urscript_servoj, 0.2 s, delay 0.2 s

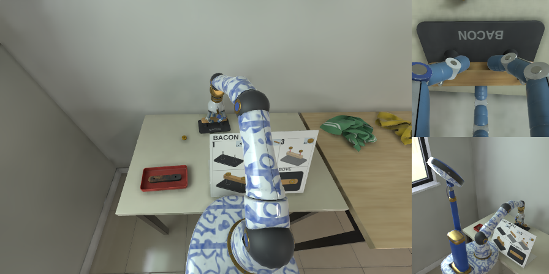R joints -1 58 14 59 -13 62 -51, 671 88 927, 3 1 -100, 41 91 3, 32, tips 0 -24 145, 19 8 144, -24 15 147. Torso joints 577. Base. Head -1 52. Camera 16 150 1595, 62 -1 -79, -1 -100 0
servoj([-0.0204, 1.0101, 0.2468, 1.0356, -0.2254, 1.0838, -0.8952])
rq_move(197)
set_thumb([0.000, -0.024, 0.145])
set_index([0.019, 0.008, 0.144])
set_middle([-0.024, 0.015, 0.147])
set_torso([0.577])
set_base([0.000, 0.000, 0.0000])
set_head([-0.0140, 0.9043])

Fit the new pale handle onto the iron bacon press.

servoj([-0.0152, 0.9877, 0.2549, 1.0331, -0.2257, 1.1097, -0.9199])
rq_move(184)
set_thumb([0.000, -0.028, 0.145])
set_index([0.022, 0.010, 0.144])
set_middle([-0.028, 0.017, 0.146])
set_head([-0.0159, 0.9032])
